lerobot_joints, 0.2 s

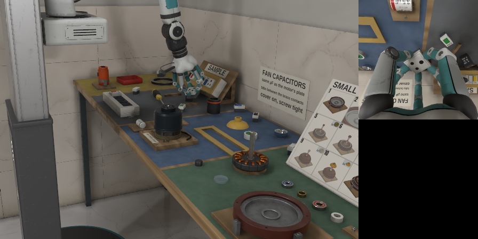R joints 0 44 126 -2 -10 -34, 536 5 129, 36 1 -93, 74 60 29, 47, tips 0 -31 147, 28 -9 147, 18 26 147, -18 26 146, -28 -9 146. Torso joints 860. Base. Camera -216 -1415 544, 42 85 -32, 90 -43 2
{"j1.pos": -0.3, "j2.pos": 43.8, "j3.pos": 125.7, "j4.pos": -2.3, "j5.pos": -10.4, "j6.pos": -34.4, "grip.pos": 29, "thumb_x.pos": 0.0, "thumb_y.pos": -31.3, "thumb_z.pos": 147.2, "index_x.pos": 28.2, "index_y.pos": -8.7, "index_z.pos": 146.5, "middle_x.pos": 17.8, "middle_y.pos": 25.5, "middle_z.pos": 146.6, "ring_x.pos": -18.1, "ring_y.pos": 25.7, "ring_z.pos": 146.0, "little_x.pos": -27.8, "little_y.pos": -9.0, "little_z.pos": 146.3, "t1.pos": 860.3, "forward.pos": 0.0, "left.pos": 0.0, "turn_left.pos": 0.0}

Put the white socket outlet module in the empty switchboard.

{"j1.pos": -1.1, "j2.pos": 42.9, "j3.pos": 128.4, "j4.pos": 0.0, "j5.pos": -15.1, "j6.pos": -32.6, "grip.pos": 20, "thumb_x.pos": 0.0, "thumb_y.pos": -20.5, "thumb_z.pos": 143.1, "index_x.pos": 16.2, "index_y.pos": -5.1, "index_z.pos": 141.2, "middle_x.pos": 12.2, "middle_y.pos": 14.1, "middle_z.pos": 141.8, "ring_x.pos": -12.2, "ring_y.pos": 15.4, "ring_z.pos": 141.6, "little_x.pos": -16.4, "little_y.pos": -6.1, "little_z.pos": 141.3, "t1.pos": 860.3, "forward.pos": 0.0, "left.pos": 0.0, "turn_left.pos": 0.0}
